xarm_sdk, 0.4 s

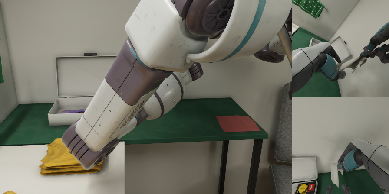R 748 -72 332, 37 18 -91, 68 -72 14, 0, tips 21 49 154, 25 67 156, 9 54 85. L 702 -45 225, 87 -40 -31, -42 -91 0, 21, tips 22 -29 153, 23 -87 155, 9 -54 93. Base. Camera -345 500 519, 84 -41 -35, -44 -90 -1
right.set_servo_cartesian([747.6, -71.9, 331.9, 171.4, -23.0, 47.0])
right.set_gripper_position(0)
right.move_thumb(20.6, 49.1, 154.2)
right.move_index(24.7, 66.5, 155.6)
right.move_middle(8.9, 54.2, 84.5)
left.set_servo_cartesian([702.2, -44.5, 225.3, 179.7, -72.0, -24.3])
left.set_gripper_position(152)
left.move_thumb(21.8, -29.1, 152.9)
left.move_index(22.5, -87.5, 154.8)
left.move_middle(8.6, -54.2, 93.1)
base.move(0.0, 0.0, 0.0)

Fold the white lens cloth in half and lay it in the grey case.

right.set_servo_cartesian([747.6, -71.9, 331.8, 171.5, -23.0, 47.0])
right.move_thumb(21.5, 56.0, 152.0)
right.move_index(25.1, 59.8, 153.7)
right.move_middle(8.9, 54.2, 85.3)
left.set_servo_cartesian([717.9, -51.6, 221.6, 179.7, -72.0, -23.3])
left.set_gripper_position(153)
left.move_thumb(21.8, -28.3, 152.9)
left.move_index(21.6, -87.2, 154.5)
left.move_middle(8.6, -54.2, 93.6)
base.move(0.2, 0.0, 0.0)
